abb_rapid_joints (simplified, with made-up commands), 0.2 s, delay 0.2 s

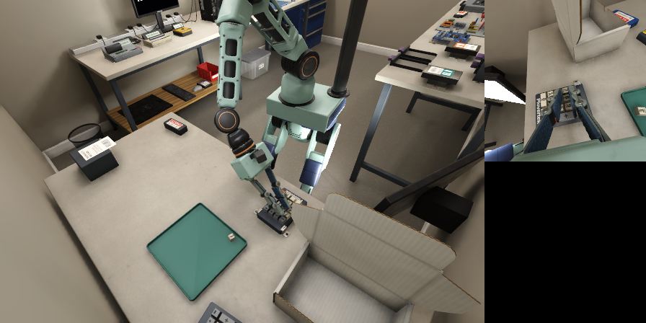R joints 23 37 30 111 43 37 64, 513 200 58, 9 67 -74, 99 -13 0, 19. Torso joints 322. Base. Camera 888 382 642, -55 -45 -70, -58 81 -7
MoveAbsJ [22.6,37.3,30.2,110.8,43.0,36.8,63.6], v10, fine, tool0;
g_MoveTo 18.9;
Set_torso [322.2];
Set_base [0.0,0.0,0.0];

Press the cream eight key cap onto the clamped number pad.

MoveAbsJ [22.5,36.8,30.2,110.9,43.0,37.0,64.0], v10, fine, tool0;
g_MoveTo 18.5;
Set_base [0.1,0.0,0.0];
